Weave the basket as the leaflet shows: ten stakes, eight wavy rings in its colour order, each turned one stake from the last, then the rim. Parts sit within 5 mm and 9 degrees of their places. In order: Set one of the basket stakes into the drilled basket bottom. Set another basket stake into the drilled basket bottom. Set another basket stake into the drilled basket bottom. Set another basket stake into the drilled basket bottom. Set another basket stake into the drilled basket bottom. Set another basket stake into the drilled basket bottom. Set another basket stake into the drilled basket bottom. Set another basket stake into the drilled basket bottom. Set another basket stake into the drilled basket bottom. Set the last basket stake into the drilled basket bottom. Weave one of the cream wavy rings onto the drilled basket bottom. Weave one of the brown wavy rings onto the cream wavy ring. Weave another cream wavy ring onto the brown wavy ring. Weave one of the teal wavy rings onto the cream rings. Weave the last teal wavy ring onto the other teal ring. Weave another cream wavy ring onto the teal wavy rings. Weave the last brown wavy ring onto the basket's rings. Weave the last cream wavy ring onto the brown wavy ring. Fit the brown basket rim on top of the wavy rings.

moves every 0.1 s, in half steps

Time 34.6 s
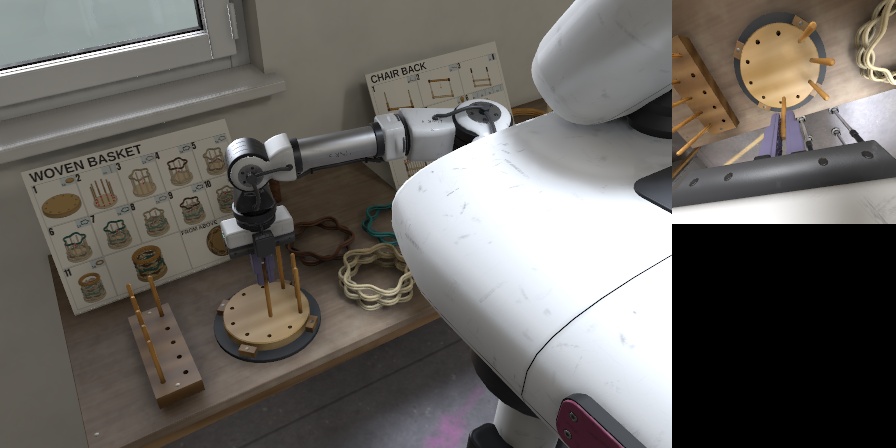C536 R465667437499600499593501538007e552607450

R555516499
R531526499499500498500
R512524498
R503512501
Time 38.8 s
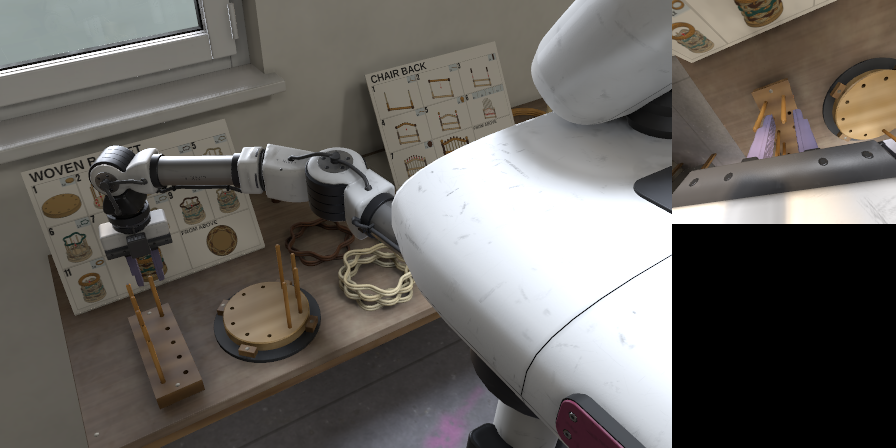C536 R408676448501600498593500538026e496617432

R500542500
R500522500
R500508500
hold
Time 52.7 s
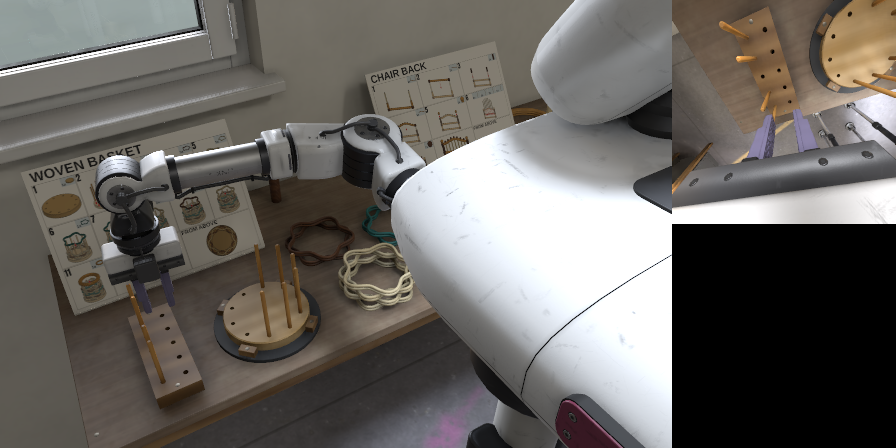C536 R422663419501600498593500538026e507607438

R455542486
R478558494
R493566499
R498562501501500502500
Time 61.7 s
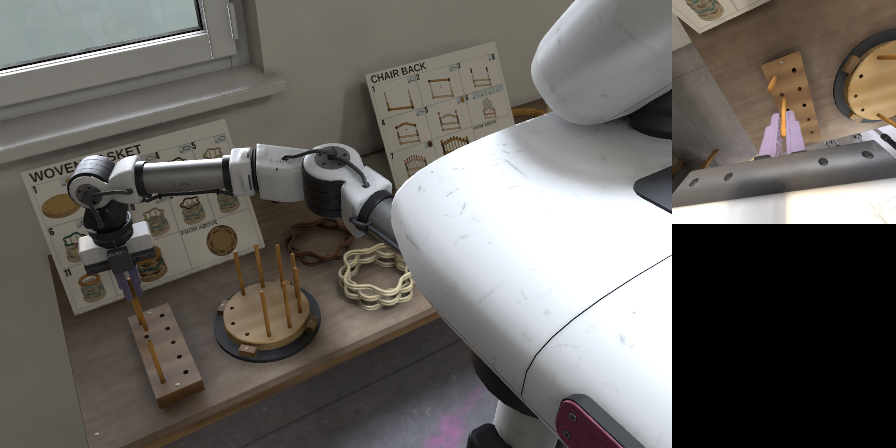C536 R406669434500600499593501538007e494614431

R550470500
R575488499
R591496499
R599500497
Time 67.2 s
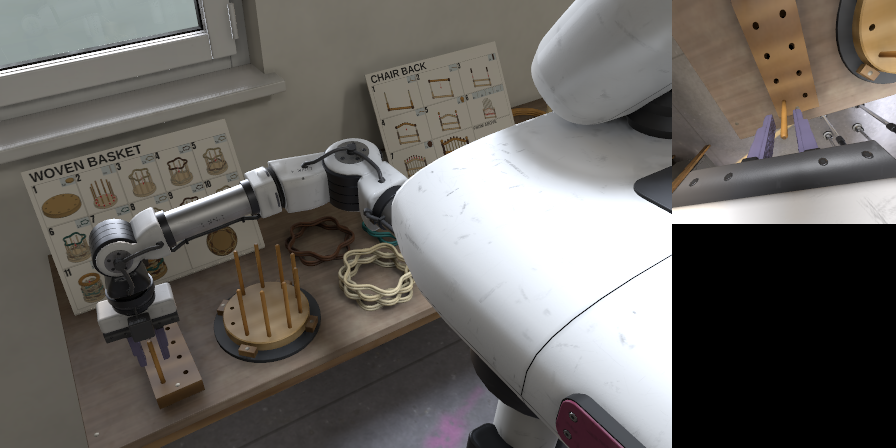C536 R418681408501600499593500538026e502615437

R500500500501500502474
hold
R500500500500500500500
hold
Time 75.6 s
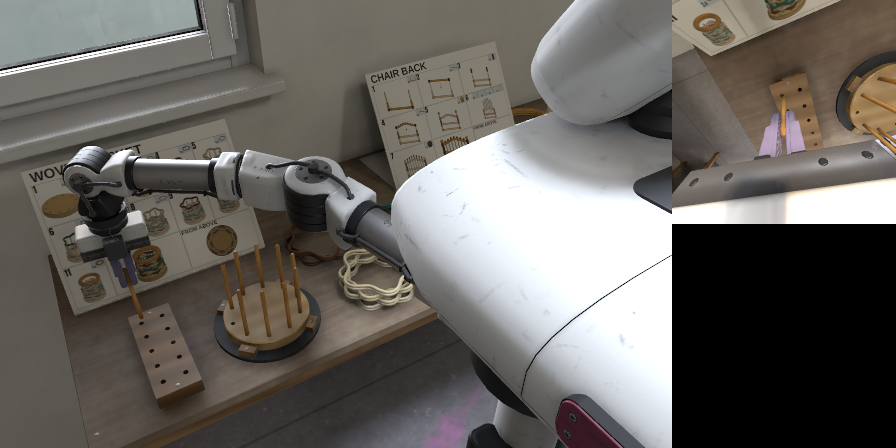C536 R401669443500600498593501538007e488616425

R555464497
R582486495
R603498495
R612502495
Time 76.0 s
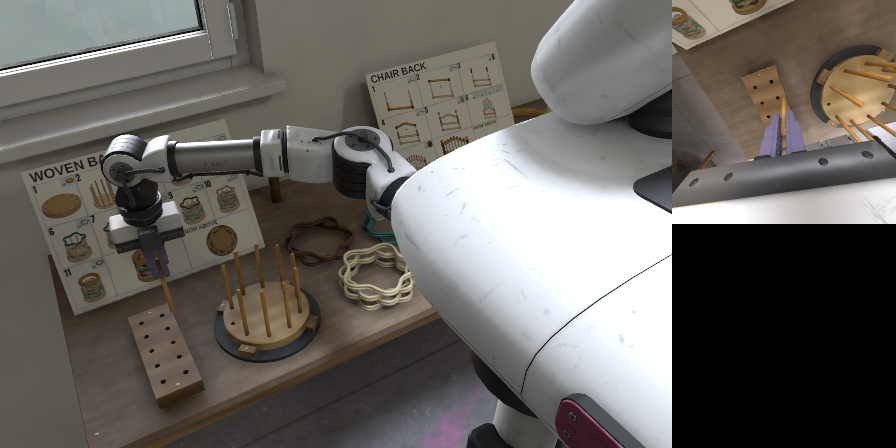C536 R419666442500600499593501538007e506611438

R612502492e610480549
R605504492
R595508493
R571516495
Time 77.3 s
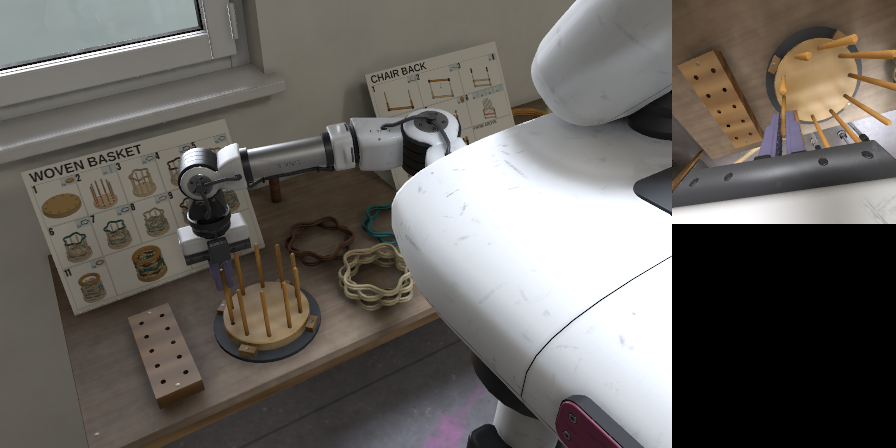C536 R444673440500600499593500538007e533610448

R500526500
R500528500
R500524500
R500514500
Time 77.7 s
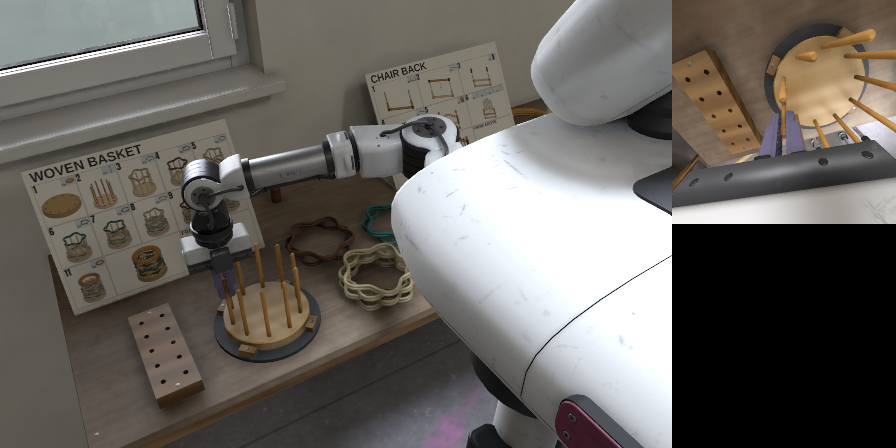C536 R444678440500600499593500538007e532613449

hold
hold
R500506500500500500516
hold
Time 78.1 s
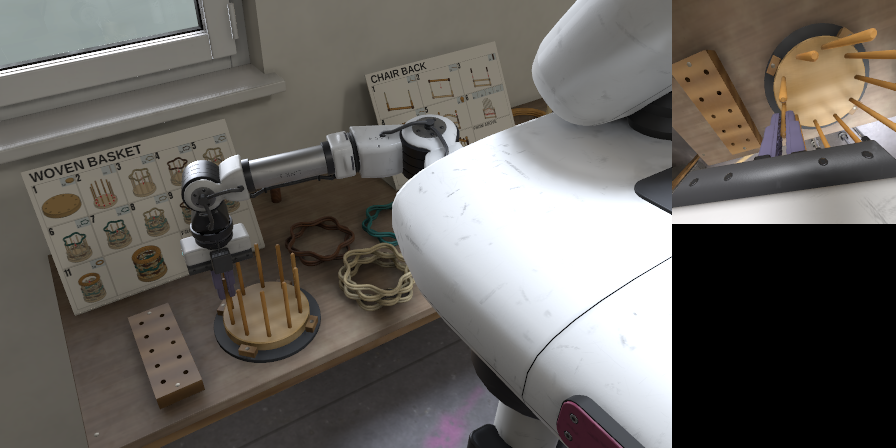C536 R444678440500600499593500538008e532613449

hold
R500504500
hold
hold
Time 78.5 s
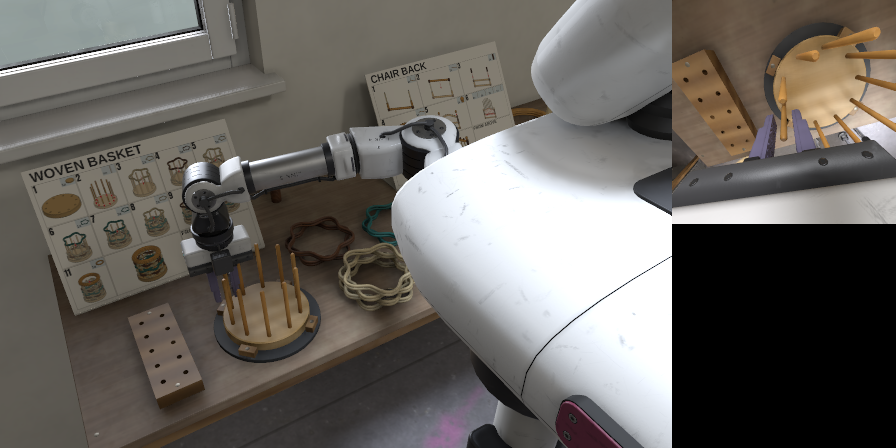C536 R444679440500600499593500538023e532613449

R500488500
R500470500
R500446500
R501428502500502500500
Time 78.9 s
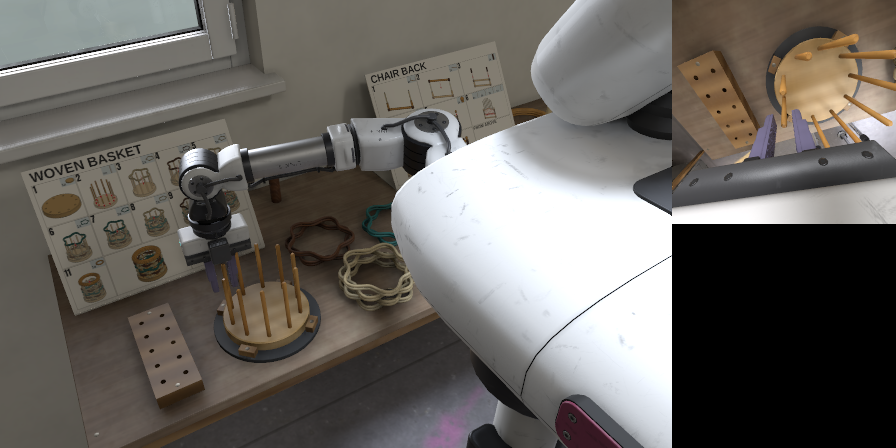C536 R444670440500600499593501538023e533610448

R508428507
R522446515500502500500
R542470529499504498500
R564488545499504498500
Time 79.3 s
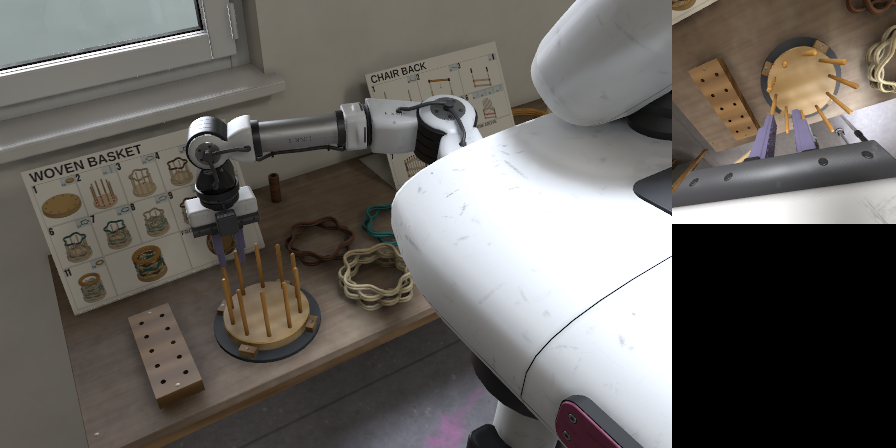C536 R450660445500600499594500535023e538604448

R578498553500504500500
R584500556500504500500
R587500557499504498500
R588502559499504498500
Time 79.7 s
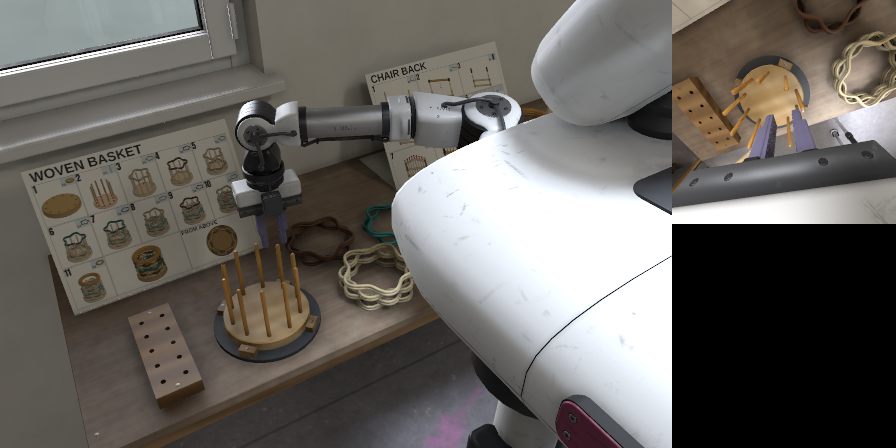C536 R469660457500600499594500533023e555604449

R588502559500504500500
R586502560500506500500
R585512558
R581528555499506498500
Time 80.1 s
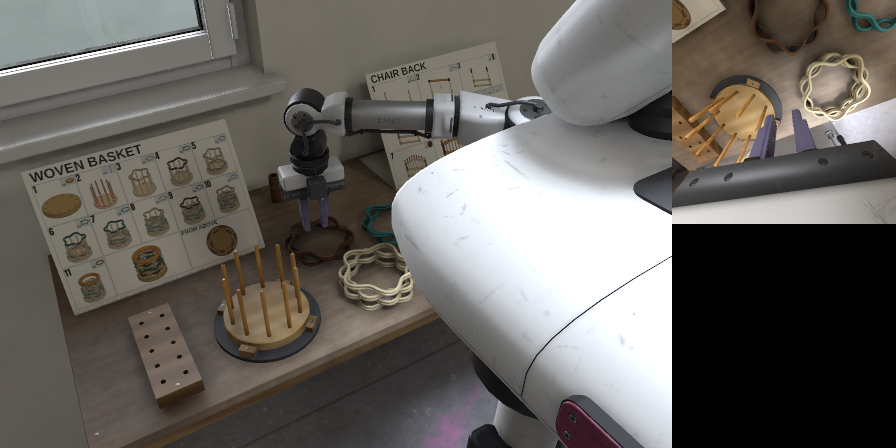C536 R487662469500600498596501529023e572606447

R570548548499506498500
R555566538502506499500
R539578524502504499500
R521584513500504500500
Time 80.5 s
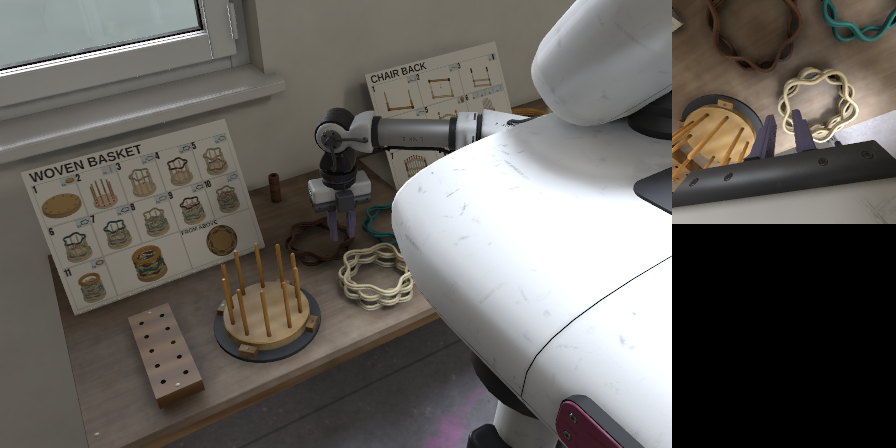C536 R498677476500600498597500526023e581613445

R510576506500504500500
R504558503
R500534500
hold
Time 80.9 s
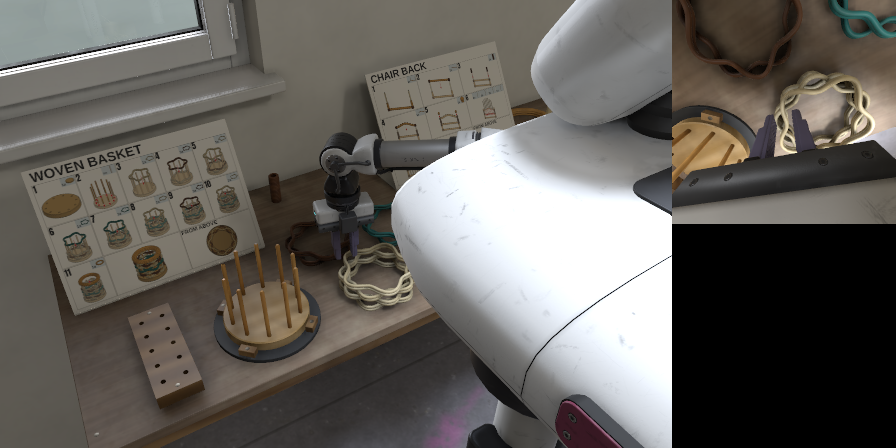C536 R498687476500600498597500524023e581619446

R500502500
hold
hold
R502512499
R501524497500502500500
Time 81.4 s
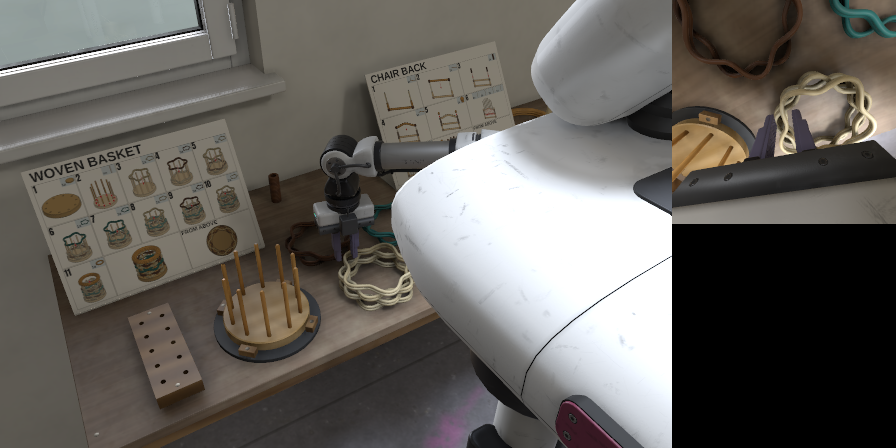C536 R499689476500600499597500524023e581620446

R501528497
R501522497
R502514499
hold
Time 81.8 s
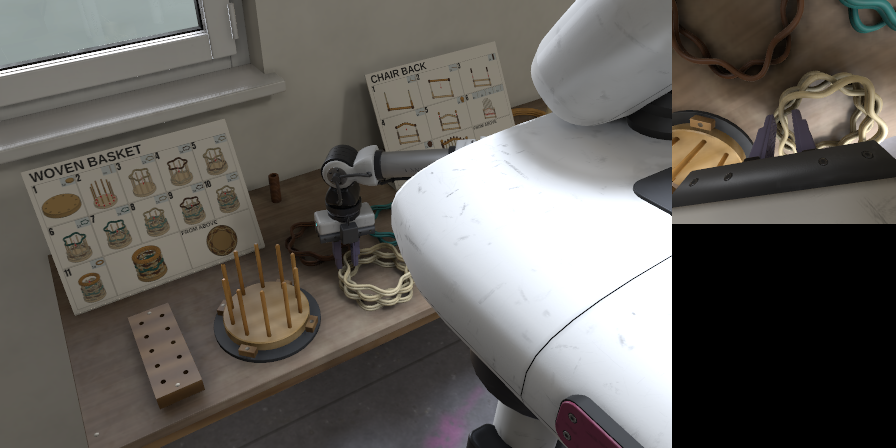C536 R499693476500600499597500523023e582622446

hold
hold
R500500500500500500477
hold
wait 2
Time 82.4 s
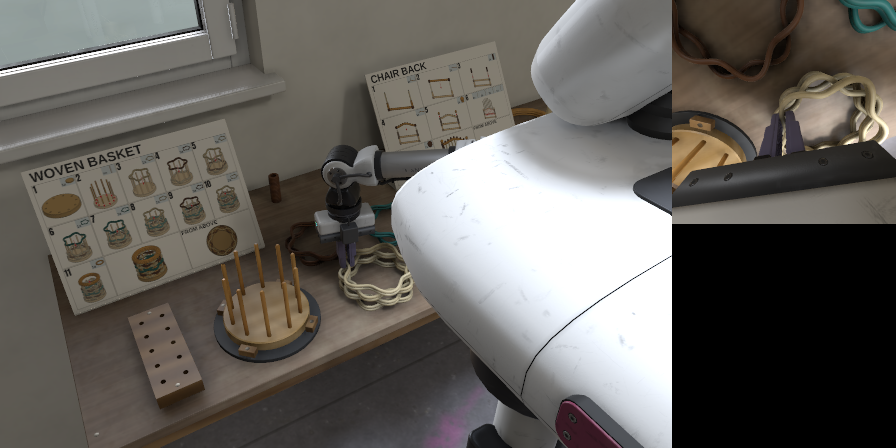C536 R499693476500600499597500523006e582622446

hold
hold
R500488500
R500468500500498500500
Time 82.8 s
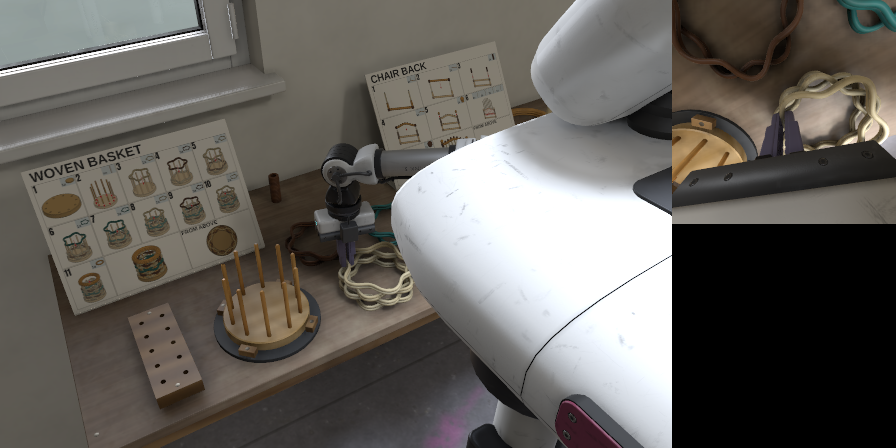C536 R499691476500600499597500523005e582622446

R497442499500494500500
R496418497500488500500
R486406492500482500500
R470404483500480500500
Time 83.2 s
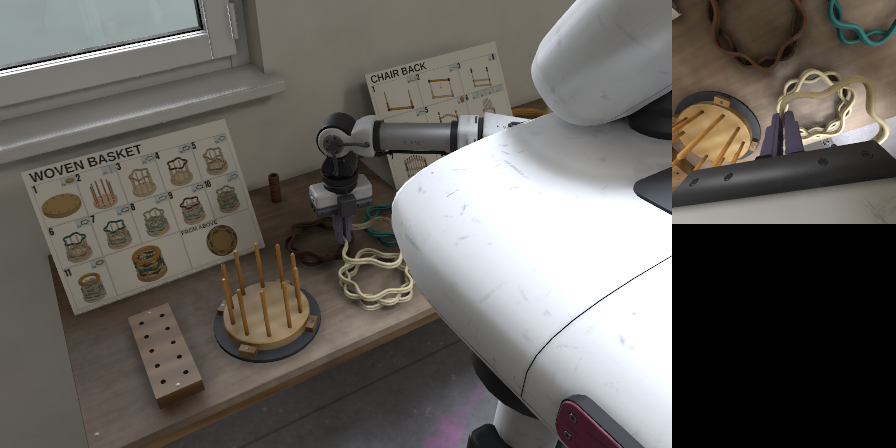C536 R497674475500600499594501533005e581614445

R448418472499478498500
R430438461499478498500
R416462453500478500500
R410482449500480500500
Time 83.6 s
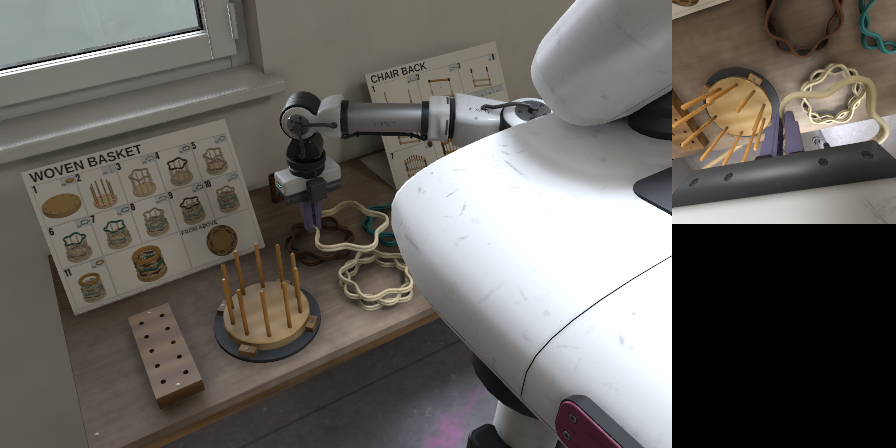C536 R484663468501600499589500546005e570607447

R407494449498482501500
R406498447499484503500
R406500447501484502500
R406500447501484502500
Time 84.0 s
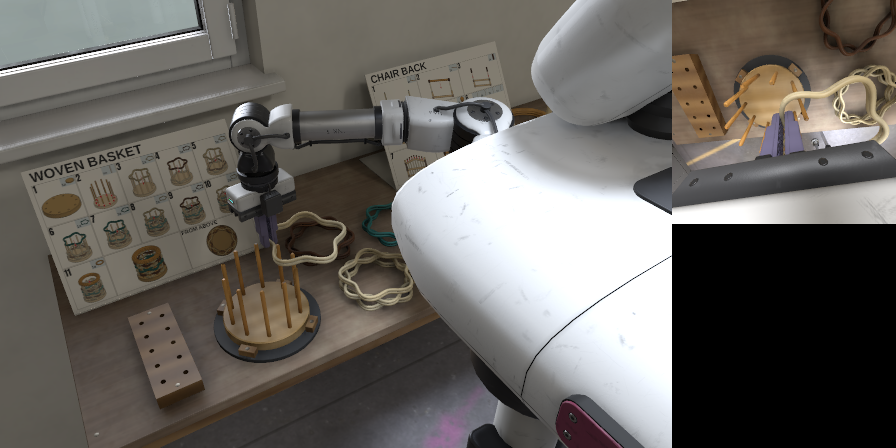C536 R461662455500600499581500558005e552607449

R407502449500484500500
R414502452500484500500
R430508461501486502500
R456516474501492502500
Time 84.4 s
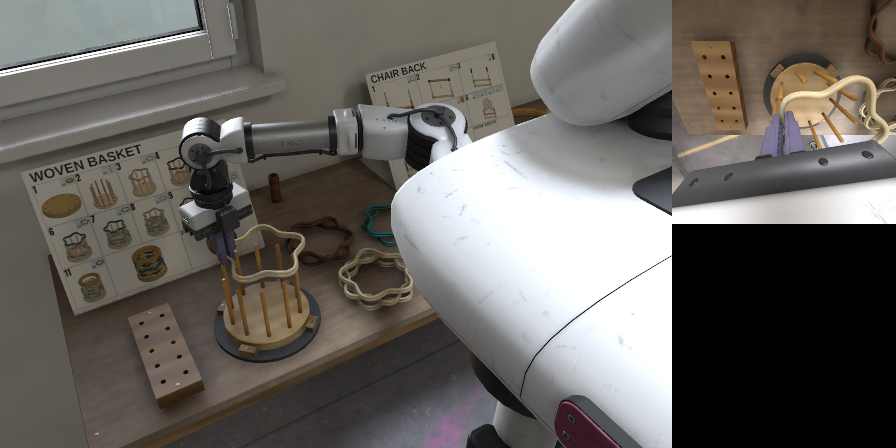C536 R444663446500600499574501567005e534607448

R479518487
R491508496500498500500
hold
hold
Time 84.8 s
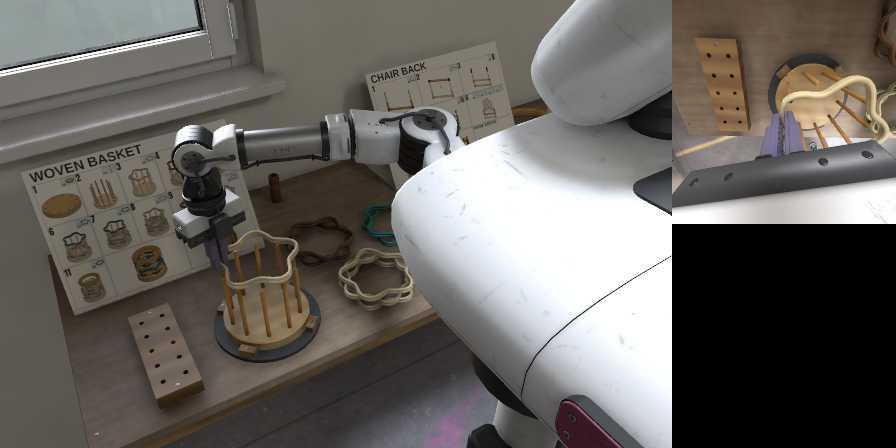C536 R443665445500600499574500568005e531609448

hold
R503508501
R502514499
R502520499
R500524500
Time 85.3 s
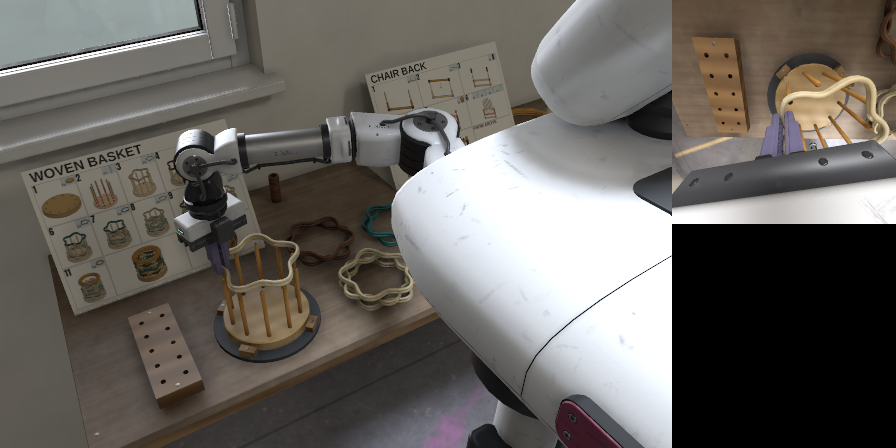C536 R443667445500600499574500568005e532610448

R500528500
R500534500
R500548500
R500560500
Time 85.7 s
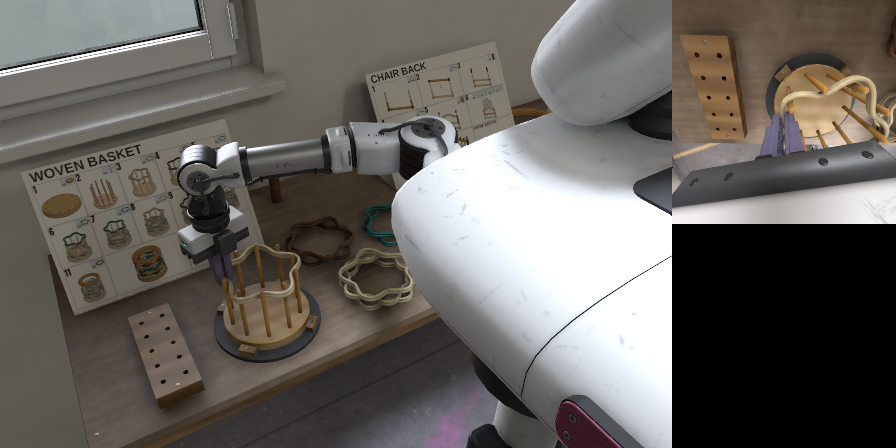C536 R443675445500600499574500568005e532614449

R500562500
R500554500
R502542499
R500526500
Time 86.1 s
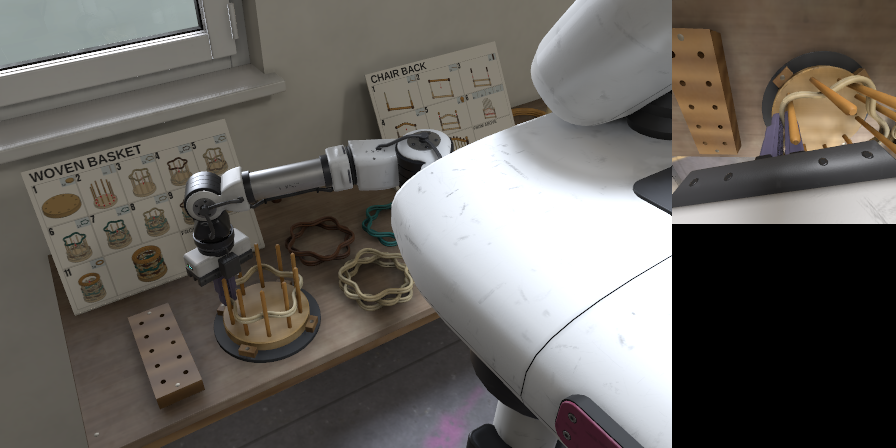C536 R443687445500600499574500567005e531619449

R500514500
R500504500
hold
hold
R500500500500500500518
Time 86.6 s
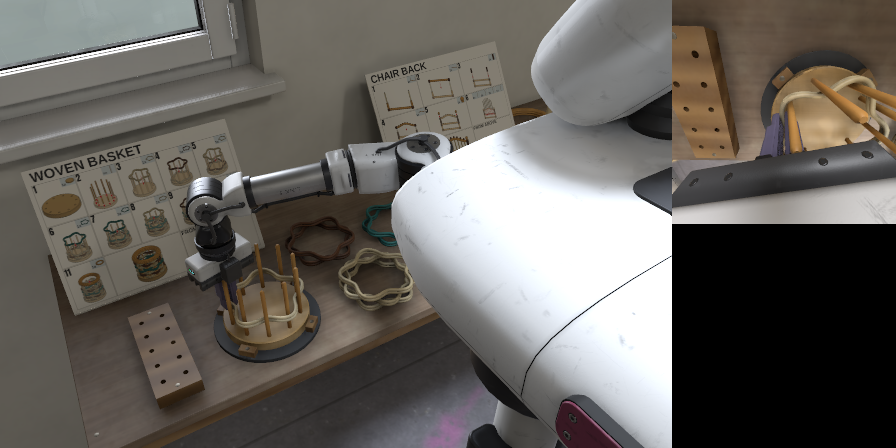C536 R443688445500600499574501567005e531620449

hold
hold
hold
hold
hold
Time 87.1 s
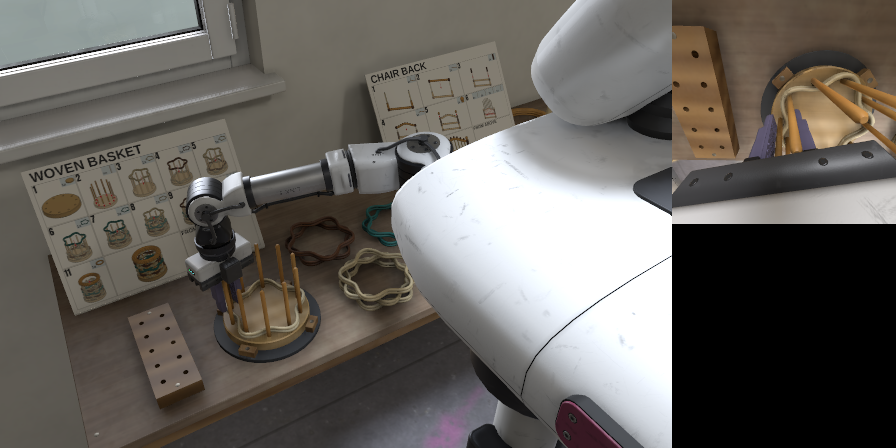C536 R443688445500600499574501567023e531620449

R500496500
R500476500
R500454500
R500426500
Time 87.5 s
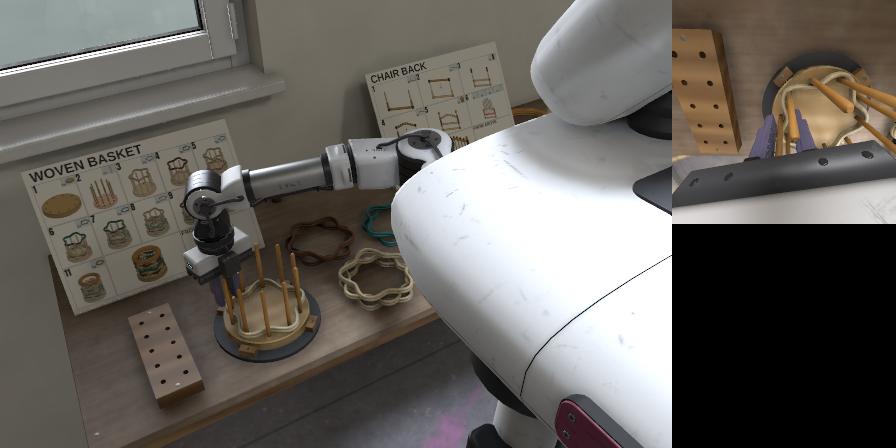C536 R443683445500600499574501567023e531618449

R500406500
R502404503500502500500
R505418509
R517444527500504500500
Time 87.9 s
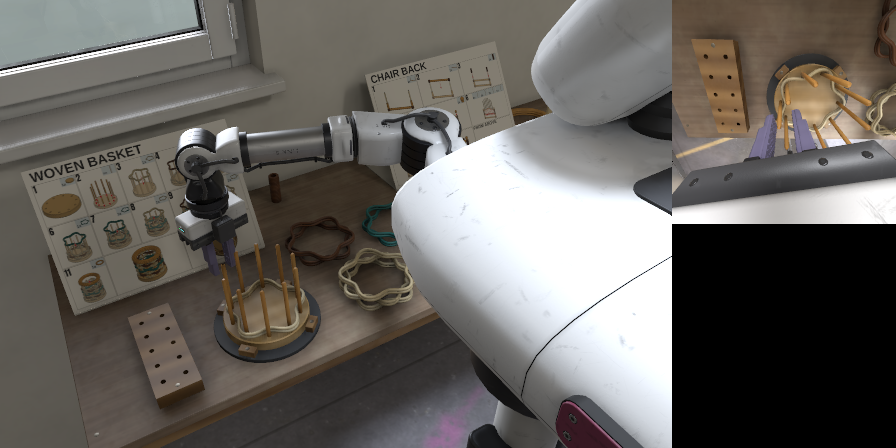C536 R443664446500600499574501567023e532608448

R532470549500508500500
R546488570500508500500
R554498584499508498500
R561502592499510498500
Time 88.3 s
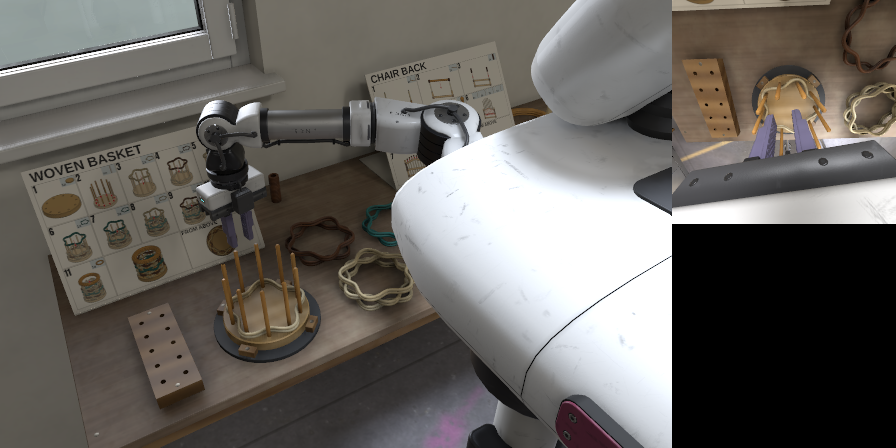C536 R452660459500600499578501563023e541607449

R562502594500510500500
R562500594500510500500
R561500592500510500500
R561500592502510499500
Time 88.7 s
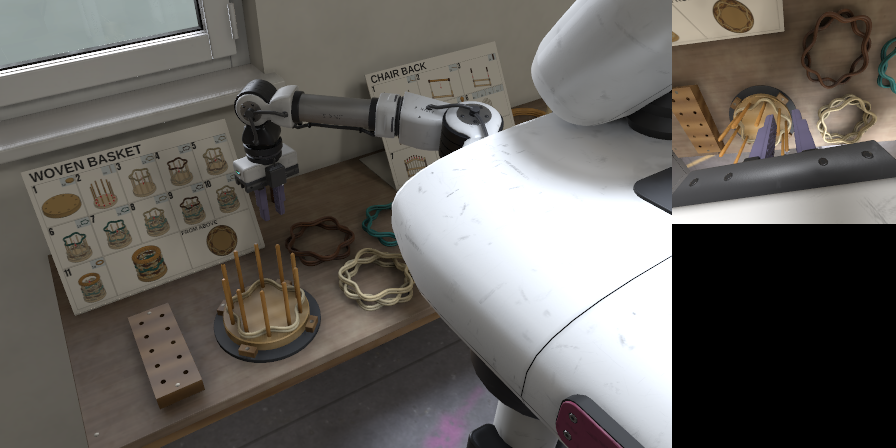C536 R466660479500600498582501557023e549608450

R561500592502508499500
R561498592502508499500
R561500592502510499500
R561506592500510500500
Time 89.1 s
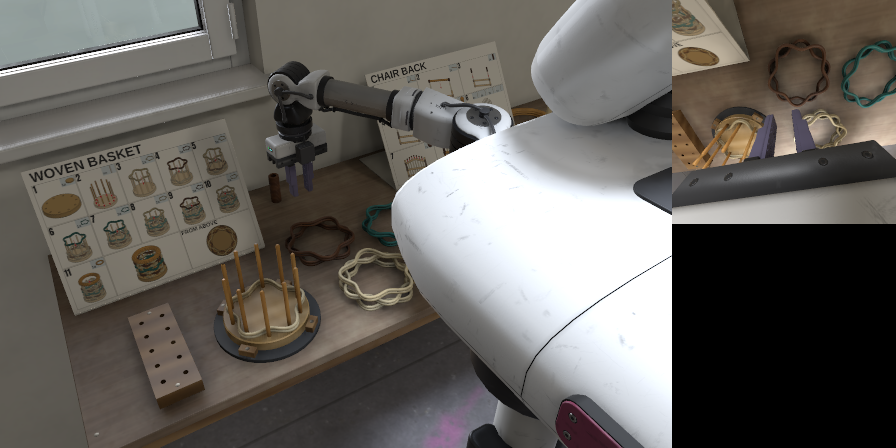C536 R479660499500600498586501551023e553610450

R560514590500510500500
R555534582502512499500
R546556570502512499500
R531576551502510499500
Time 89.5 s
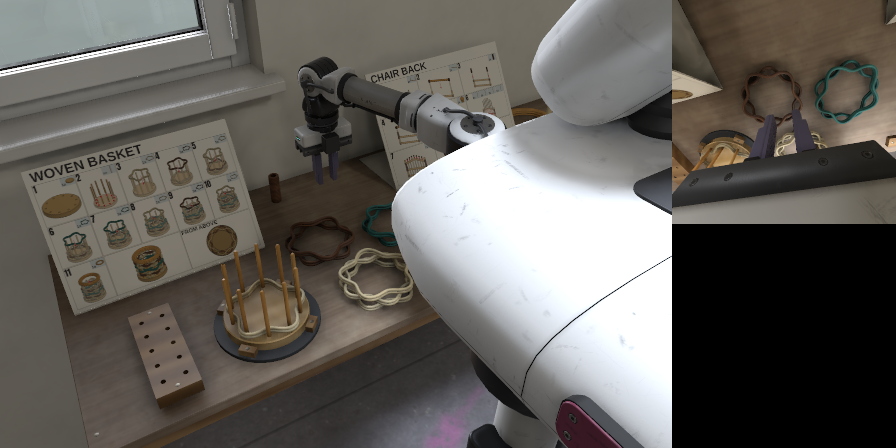C536 R491667516500600498590501544023e551614451

R521590534502510499500
R509596516502510499500
R503592505502508499500
R498572501501506502500
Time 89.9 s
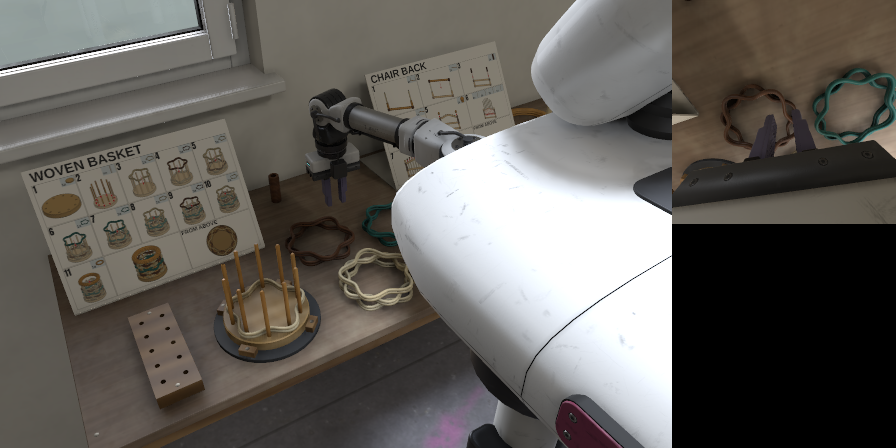C536 R494687521500600498593500537023e549624452

R500550500
R500526500
hold
hold
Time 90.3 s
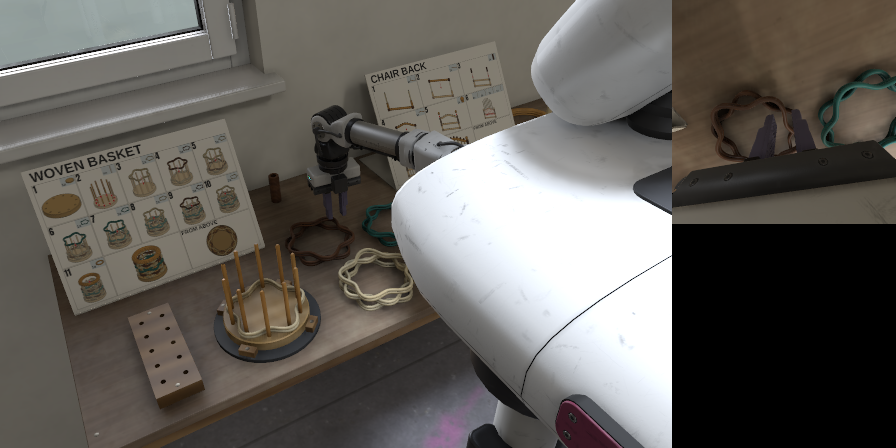C536 R494694521500600498593501536023e550628452

hold
R503512496
R502522492
R502528495
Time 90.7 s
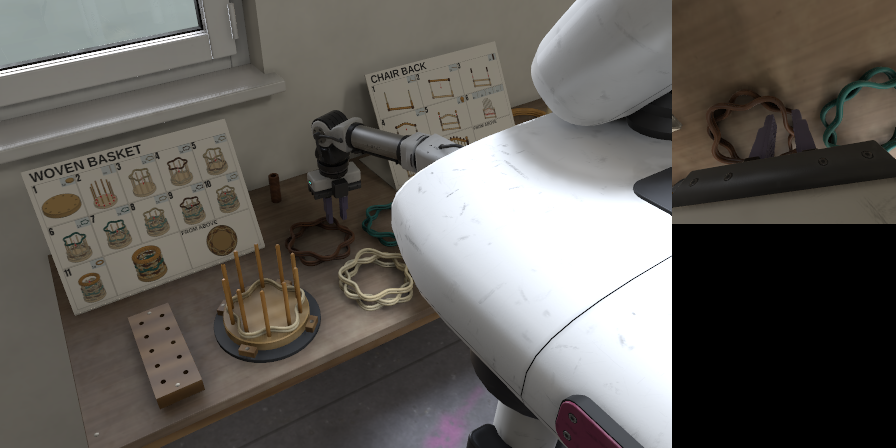C536 R494697520500600498593501536023e551629452

R502524499
R502516499
hold
hold
hold
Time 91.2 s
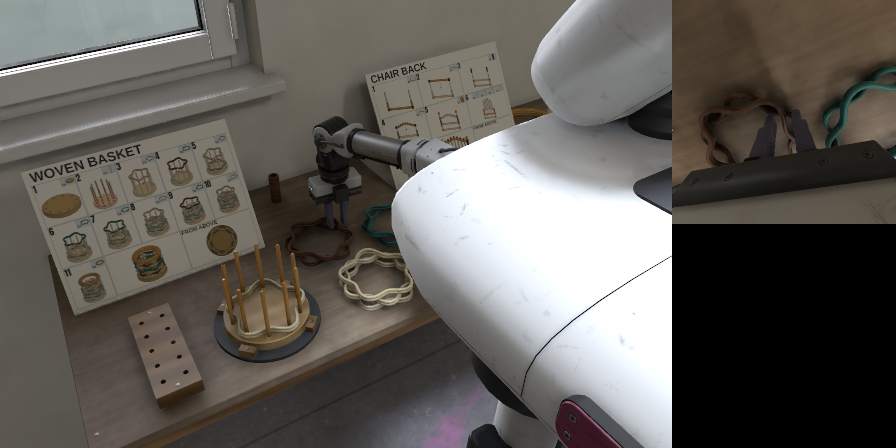C536 R494700519500600498593501536023e551631452

R498500501500502500477
hold
R500500500
hold
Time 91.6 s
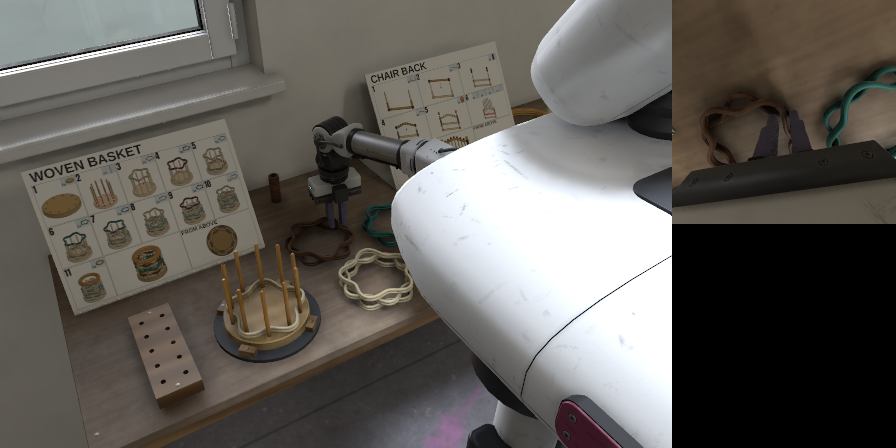C536 R494700520500600498594501535010e551631452

hold
hold
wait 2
R500490500
R500472500
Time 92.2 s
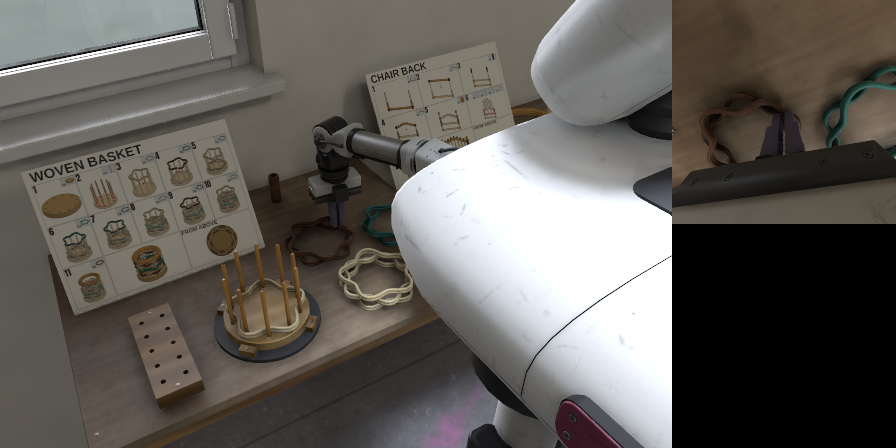C536 R494699520500600498594501535005e551630452

R500446500
R500422500500502500500
R498406497
R497400490499504498500
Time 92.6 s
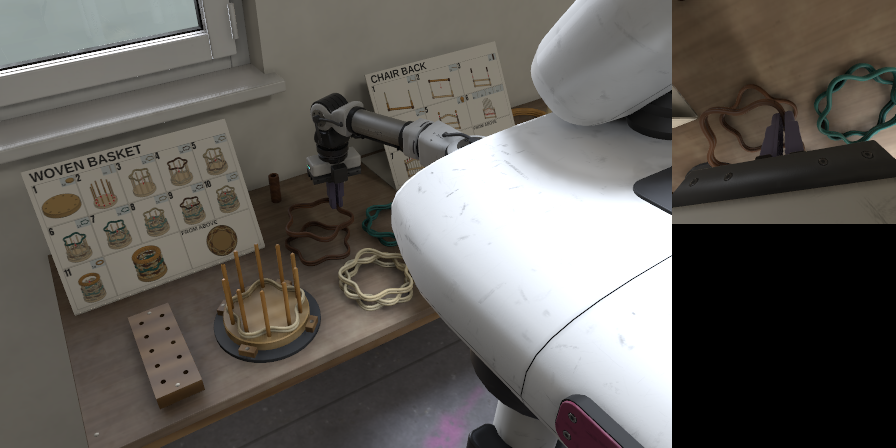C536 R494684519500600499594501534005e552623452

R491404475499504498500
R483412457500504500500
R477430437500506500500
R471452423
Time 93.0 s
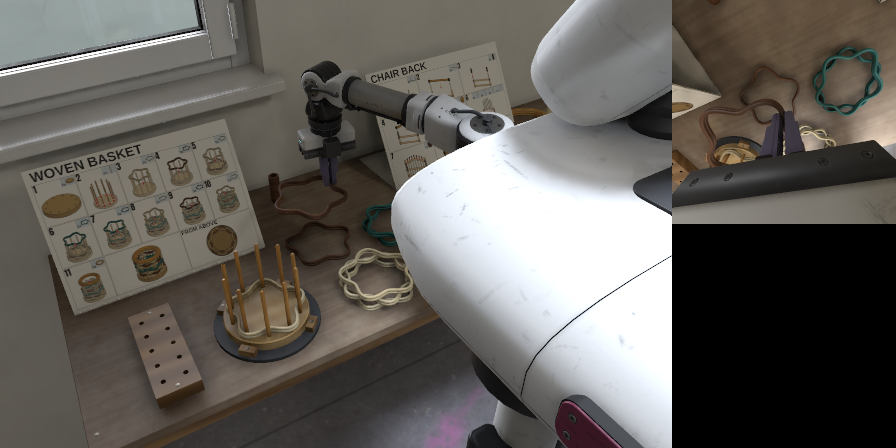C536 R491665511500600499595500531005e556612450

R466474411498504501500
R463490406498504501500
R464500403498504501500
R462502402
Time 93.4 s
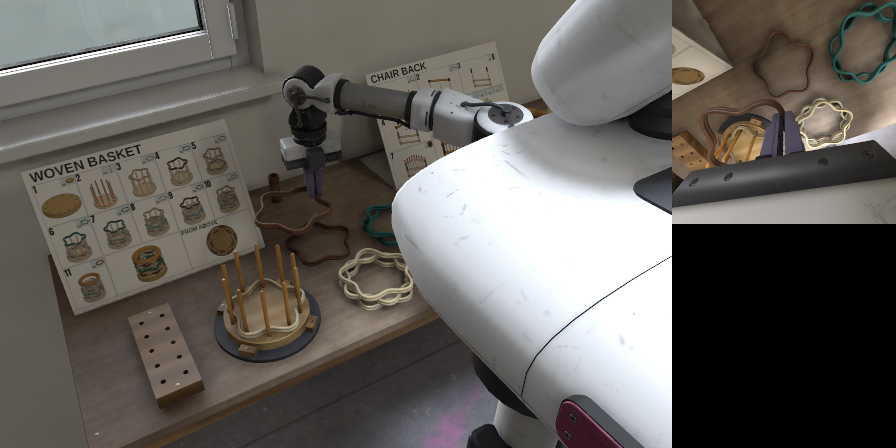C536 R483662491500600500596500528005e561609449

R462500402498504501500
R462500402
R463502406498502501500
R466504411497502499500
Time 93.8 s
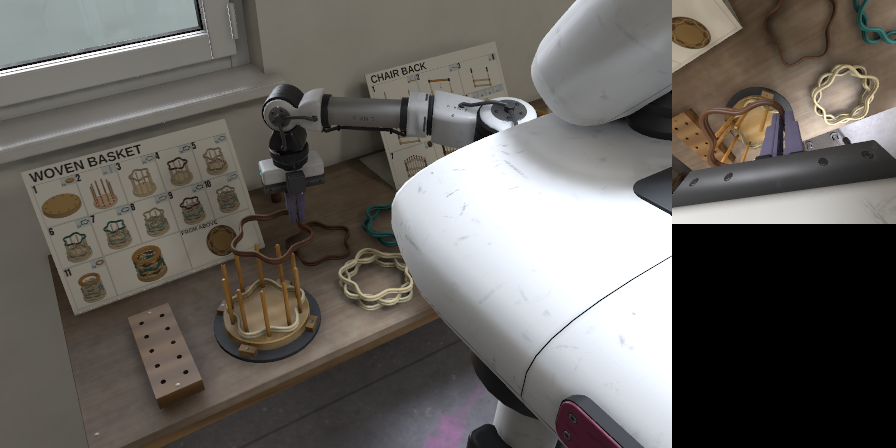C536 R475662471500600500596500526005e561607449

R474510430497502499500
R482518455498502501500
R492518477
hold
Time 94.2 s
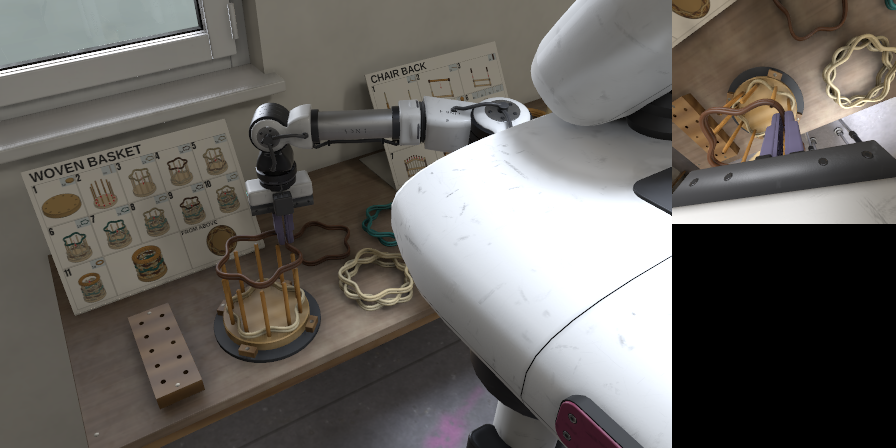C536 R471664460500600499597500525005e559607449

R499502498
hold
hold
R499506498500502500500
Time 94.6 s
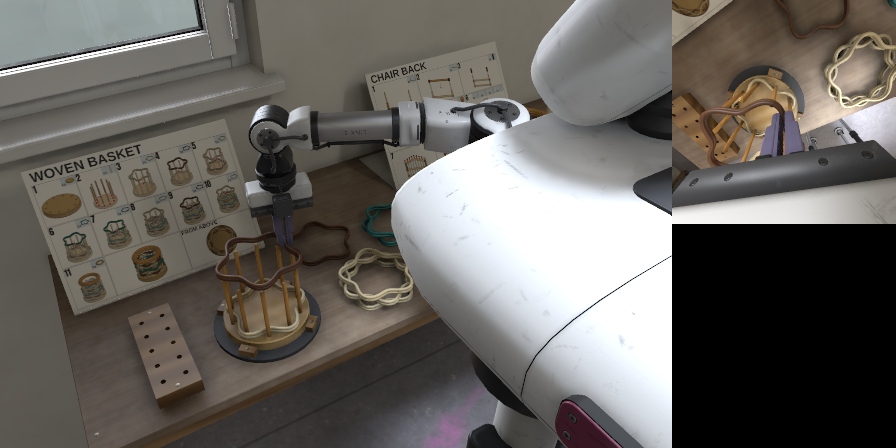C536 R471665460500600498597500525005e559607449

R498514497
R498520497500502500500
R500522500
R501528502
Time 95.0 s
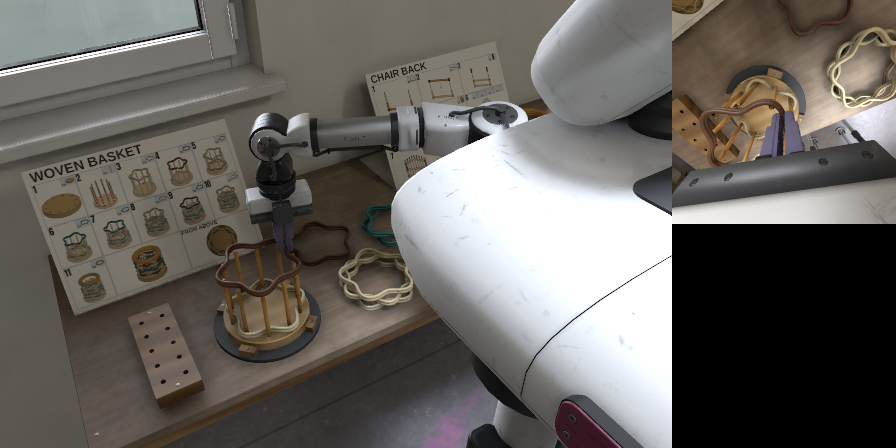C536 R470668459500600498597500524005e559609450

R501536502
R500550500
R499560498
R502562499
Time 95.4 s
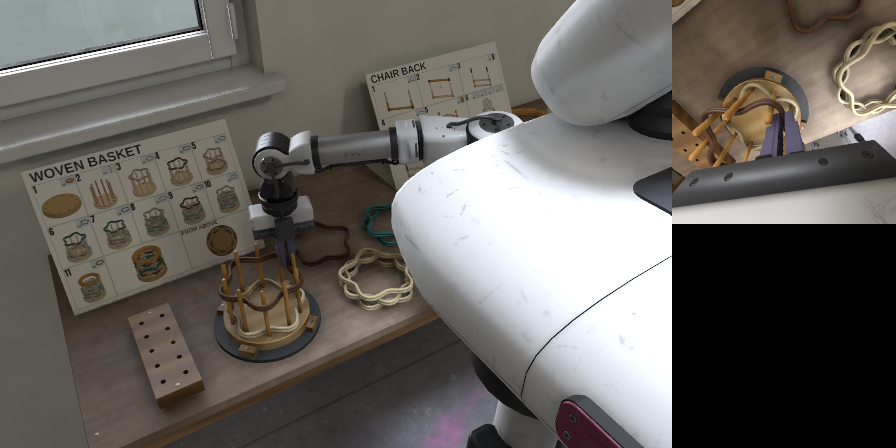C536 R470679460500600498597500523005e559614450

R500554500
R500540500
R500526500
R500512500
